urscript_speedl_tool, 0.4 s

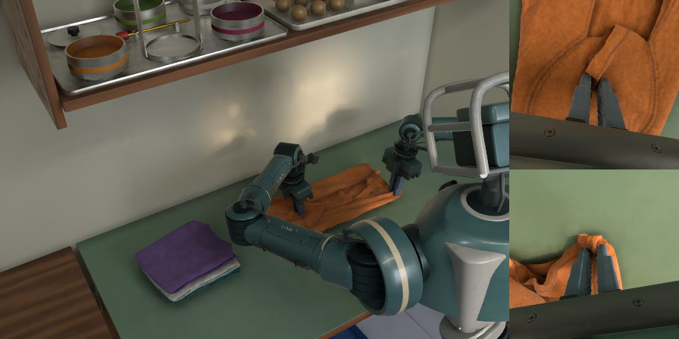R 373 1059 1312, -13 99 -7, 50 1 -86, 9. L 85 1056 1235, 15 98 10, 49 1 -87, 10. Base. Camera 1075, -2 59 80, 100 4 0

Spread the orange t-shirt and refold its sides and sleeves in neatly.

speedl(in_tool([0.000, 0.007, 0.000, 0.01, 0.02, 0.00]), a=5) # right
rq_move(247) # right
speedl(in_tool([0.000, -0.007, 0.000, 0.00, 0.00, 0.00]), a=5) # left
rq_move(244) # left
set_base([0.000, 0.000, 0.000])
